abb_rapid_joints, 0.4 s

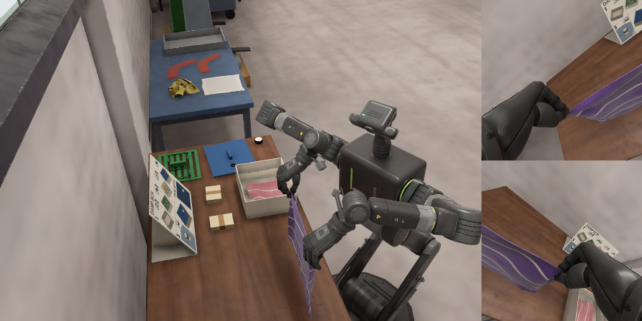R joints 135 27 -90 110 96 -107 105, 396 -87 363, -1 0 -100, 89 -45 -1, 0, tips 15 38 126, 20 50 125, 3 47 126, -13 47 122, -27 49 109. L joints 136 43 -110 88 110 -66 17, 535 188 364, 0 0 -100, -89 45 0, 0, tips 12 -45 124, 22 -48 125, 4 -49 127, -13 -47 122, -28 -49 109. Torso joints 264. Base. Camera 1168 802 1356, -45 -68 -58, -80 59 -7
T_ROB_R: MoveAbsJ [135.0,26.7,-89.6,110.0,95.8,-106.9,105.1], vmax, fine, tool0;
T_ROB_R: g_MoveTo 0.0;
T_ROB_R: Set_thumb [15.3,38.3,125.6];
T_ROB_R: Set_index [19.9,49.6,125.2];
T_ROB_R: Set_middle [3.0,46.9,125.8];
T_ROB_R: Set_ring [-13.0,47.3,122.1];
T_ROB_R: Set_little [-27.5,49.0,109.3];
T_ROB_L: MoveAbsJ [136.3,43.0,-109.8,87.6,109.7,-66.4,16.7], vmax, fine, tool0;
T_ROB_L: g_MoveTo 0.0;
T_ROB_L: Set_thumb [11.8,-44.5,123.6];
T_ROB_L: Set_index [21.6,-47.7,124.8];
T_ROB_L: Set_middle [3.9,-49.4,126.7];
T_ROB_L: Set_ring [-12.8,-47.2,121.9];
T_ROB_L: Set_little [-27.5,-48.7,109.4];
Set_torso [264.3];
Set_base [0.0,0.0,0.0];

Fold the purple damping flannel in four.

T_ROB_R: MoveAbsJ [135.0,27.0,-89.5,110.2,95.9,-106.9,105.1], vmax, fine, tool0;
T_ROB_R: Set_thumb [17.2,63.6,115.0];
T_ROB_R: Set_index [19.5,38.2,120.5];
T_ROB_R: Set_middle [4.4,41.5,122.9];
T_ROB_R: Set_ring [-13.0,47.2,122.1];
T_ROB_R: Set_little [-27.5,49.5,109.2];
T_ROB_L: MoveAbsJ [136.4,42.9,-109.8,87.7,109.7,-66.4,16.9], vmax, fine, tool0;
T_ROB_L: Set_thumb [17.4,-63.4,115.5];
T_ROB_L: Set_index [19.9,-37.6,120.2];
T_ROB_L: Set_middle [4.6,-41.4,122.7];
T_ROB_L: Set_ring [-12.8,-47.4,121.9];
T_ROB_L: Set_little [-27.5,-49.6,109.3];
Set_base [0.0,-0.1,0.0];
